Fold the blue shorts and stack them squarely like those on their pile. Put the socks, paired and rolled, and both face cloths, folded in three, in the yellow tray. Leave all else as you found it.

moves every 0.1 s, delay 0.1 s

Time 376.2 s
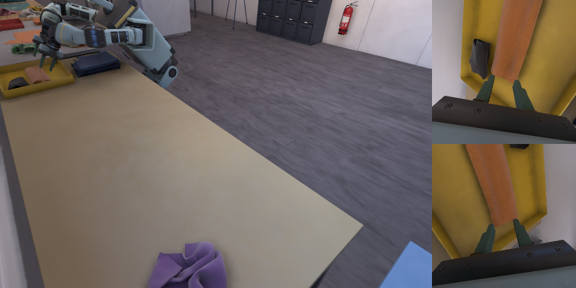C537 R210633655457582461435442450040e218574751 L247634608453582466562558553040e342585592

R500483499506500492500 L500483501507501491500
R499483498507500492505 L498482501507501492505
R499483497507500491500 L498482501507500492500
R499483497507500491505 L498483500507500491505
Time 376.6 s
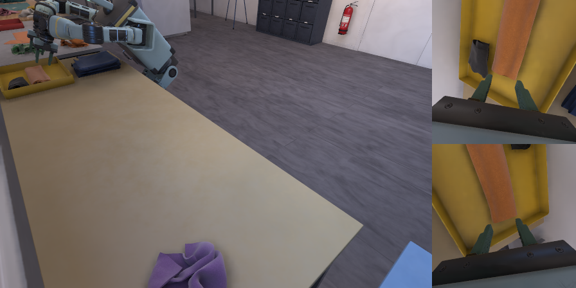C537 R210626654467590470429456445049e220570748 L247626608464590475569544558050e339581594

R498484497507499492500 L498484501507501491500
R498486497507499492505 L498486501506501492505
R499489498506500491500 L499488501506500492500
R500492499506500492500 L499490501507500492500
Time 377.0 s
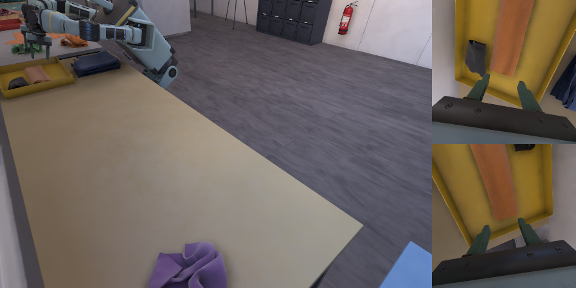C537 R210619653480596480425472440059e222569743 L246619608476596485574528561060e334578598

R500495500504500495500
L500499500
L501500500500500500500
hold
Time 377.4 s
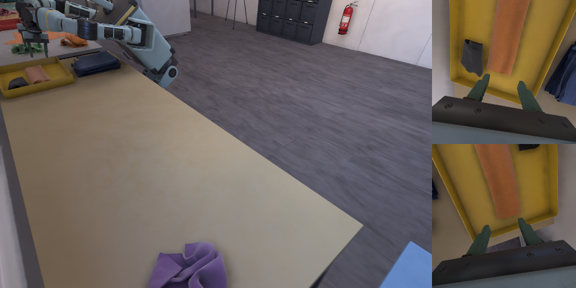C537 R210617653486598484423479439059e223569739 L246618608481598490576521562060e331578601

hold
hold
hold
R499500500
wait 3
R497508498502500499497 L497507497501500498497
R494516496503500497500 L494515495502500496500
